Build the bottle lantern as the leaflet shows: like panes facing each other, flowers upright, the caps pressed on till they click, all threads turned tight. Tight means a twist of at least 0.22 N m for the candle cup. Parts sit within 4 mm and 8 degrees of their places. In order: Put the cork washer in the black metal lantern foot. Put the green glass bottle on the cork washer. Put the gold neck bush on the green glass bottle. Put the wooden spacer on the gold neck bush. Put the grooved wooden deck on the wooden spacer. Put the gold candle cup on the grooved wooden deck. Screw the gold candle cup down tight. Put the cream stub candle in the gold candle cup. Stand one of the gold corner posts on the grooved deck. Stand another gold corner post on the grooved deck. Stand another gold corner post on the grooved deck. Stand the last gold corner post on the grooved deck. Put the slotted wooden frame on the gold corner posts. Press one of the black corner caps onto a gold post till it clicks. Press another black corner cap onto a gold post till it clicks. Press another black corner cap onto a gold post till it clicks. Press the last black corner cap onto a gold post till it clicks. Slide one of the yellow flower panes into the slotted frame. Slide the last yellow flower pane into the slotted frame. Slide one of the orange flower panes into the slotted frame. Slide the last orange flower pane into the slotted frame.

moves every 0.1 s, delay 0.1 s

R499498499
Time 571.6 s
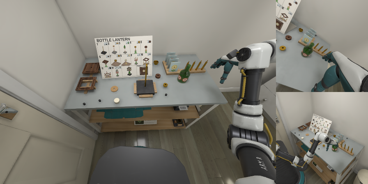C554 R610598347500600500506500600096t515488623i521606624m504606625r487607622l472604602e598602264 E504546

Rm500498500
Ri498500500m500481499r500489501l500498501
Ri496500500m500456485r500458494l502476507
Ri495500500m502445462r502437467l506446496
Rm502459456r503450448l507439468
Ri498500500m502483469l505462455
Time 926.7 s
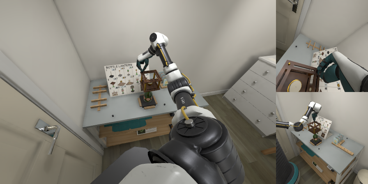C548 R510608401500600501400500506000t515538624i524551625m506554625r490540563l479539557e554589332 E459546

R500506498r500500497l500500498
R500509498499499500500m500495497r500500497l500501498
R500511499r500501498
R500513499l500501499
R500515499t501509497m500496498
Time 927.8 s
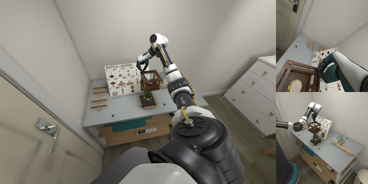C547 R510609403499600501400499505000t514538624i524551625m506554625r490541559l479540554e554590333 E459546

R500514500i499497499
R500507499t502503500i500502500m500501500r500500502l501500502
R500500499t501495501i501510501m500508501l500500502
R499499499t501489501i500515500m500512500r500500502
R499498499t501488501i500516500m500512500r500500502l500500502
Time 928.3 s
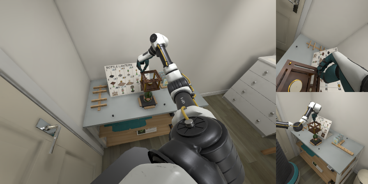C548 R511609402499600500400499505002t514538624i524553625m506556625r490541561l479540556e554589333 E459546

R498492497i499511499m500508500r500500502
R499484497t500497500i499504500m500503500r500500502l500500502
R499480497r500500502
R500482498i500499500m500499500r500500502
R500487498l501499501
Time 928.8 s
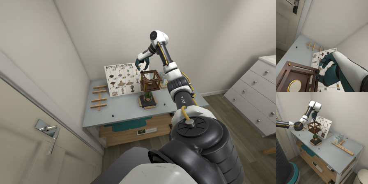C548 R510605401500600500400500505027t515526625i523569625m506568625r490541564l478540558e553588332 E459546

R500492499r500499501
hold
R500497498
hold
hold
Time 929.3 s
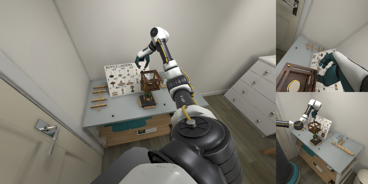C548 R510602401500600500400500505026t515526625i524568625m506567625r490540566l479539559e552587333 E459546

hold
R488497489500496500500
R476499479500492500500
R464510469500487500500
R462523466500486500500
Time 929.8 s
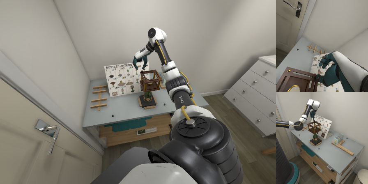C548 R505602396500600500400500498026t515526625i524568625m506567625r490540566l479539559e551588333 E459546

R461534466500485500500
R464538469500486500500
R466542470500487500500
R467543471500488500500
R468545471500488500500
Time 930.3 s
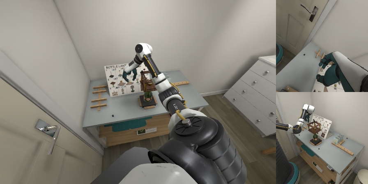C548 R489618383500600500403500477026t515526625i524568625m506567625r490540566l479539559e544601327 E459546

R468545472500488500500
R469546473500488500500
R469547473500488500500
R470546474500489500500
R470547473500489500500
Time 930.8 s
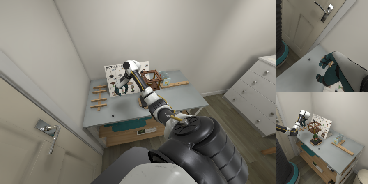C548 R473643369500600500410500456026t515526625i524568625m506567625r490540566l479539559e531615317 E459546

R470546474501489500500
R470547474501488500500
R469547474500488500500
R470545474500489500500
R473540476500490500500
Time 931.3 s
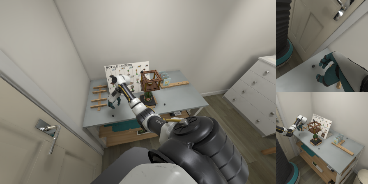C548 R458667357500600499420500440026t515526625i524568625m506567625r490540566l479539559e515621307 E459546

R479533480501492500500
R486520488501495501500
R494508494
R499500499
R500499498500500500500
